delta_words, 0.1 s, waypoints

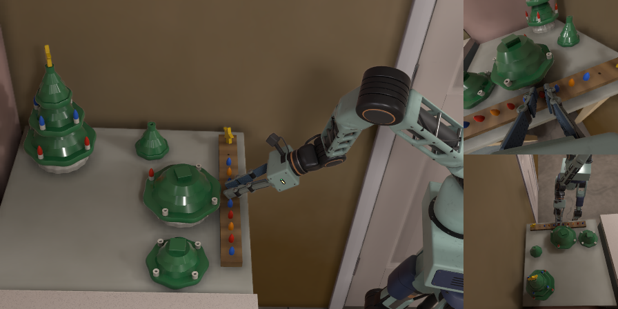R 81 1224 1213, -79 60 9, 11 0 99, 19. Camera 1269, 4 67 74, 100 -6 0

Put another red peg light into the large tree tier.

R down 2 tipaway 0
